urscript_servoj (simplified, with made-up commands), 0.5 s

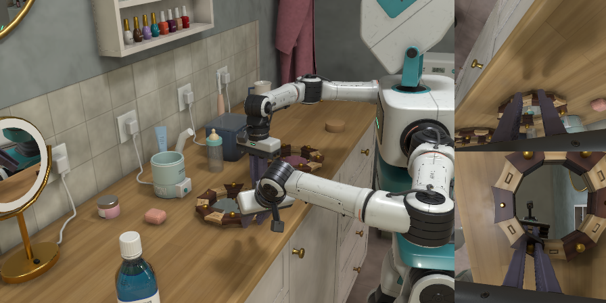R joints 94 -4 -85 65 -88 95 9, 482 73 45, 0 0 -100, 87 -49 0, 15. L joints 95 84 -93 110 -65 58 -40, 467 289 63, 33 -55 -76, 86 51 0, 29. Torso joints 395. Base. Camera 276 1338 715, 21 -90 -39, -98 -21 -5
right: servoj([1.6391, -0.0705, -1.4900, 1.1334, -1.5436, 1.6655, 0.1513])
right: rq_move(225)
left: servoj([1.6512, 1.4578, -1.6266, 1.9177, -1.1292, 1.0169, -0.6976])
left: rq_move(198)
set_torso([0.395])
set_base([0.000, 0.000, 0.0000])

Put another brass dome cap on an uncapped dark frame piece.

right: servoj([1.6373, -0.0780, -1.4927, 1.1207, -1.5418, 1.6704, 0.1462])
right: rq_move(199)
set_base([0.000, 0.000, -0.0001])
